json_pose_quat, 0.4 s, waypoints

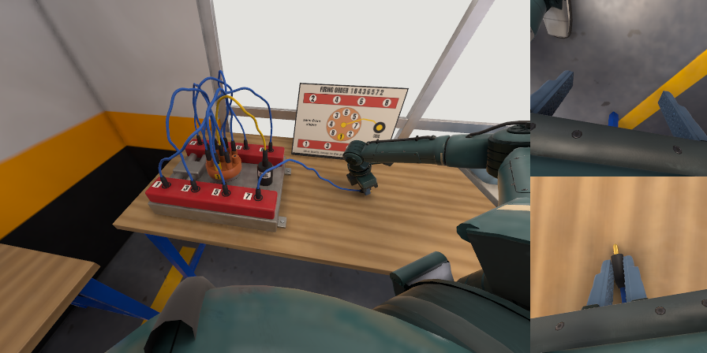R 408 -546 820, -12 -49 -87, -97 23 0, 14. L 53 376 425, -1 -2 -100, 1 100 -2, 110. Base. Head -20 43. Camera 107 -28 1318, 69 -25 -68, -34 -94 0
{"right": {"position": [0.408, -0.546, 0.820], "rotation": [0.203, 0.598, -0.758, 0.161], "gripper": 0.014}, "left": {"position": [0.053, 0.376, 0.425], "rotation": [0.004, -0.005, -1.000, 0.008], "gripper": 0.110}, "base": [0.000, 0.000, 0.000], "head": [-0.350, 0.750]}

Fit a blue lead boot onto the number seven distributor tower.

{"right": {"position": [0.419, -0.535, 0.863], "rotation": [0.202, 0.599, -0.758, 0.160], "gripper": 0.000}, "left": {"position": [0.053, 0.375, 0.424]}, "head": [-0.343, 0.747]}
